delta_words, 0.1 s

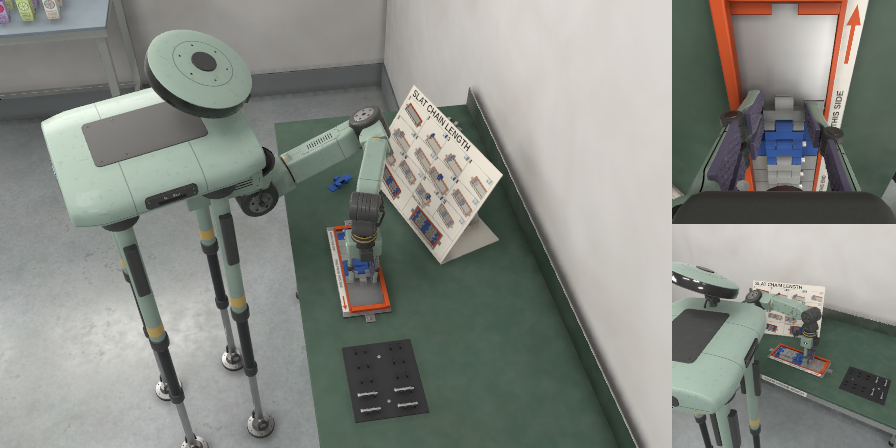R 61 1436 1170, 0 100 0, -99 0 -14, 42. Base. Camera 2349, 0 73 68, 100 1 0

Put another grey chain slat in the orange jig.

R down 1 away 2 tipaway 0 close 8 B500500500
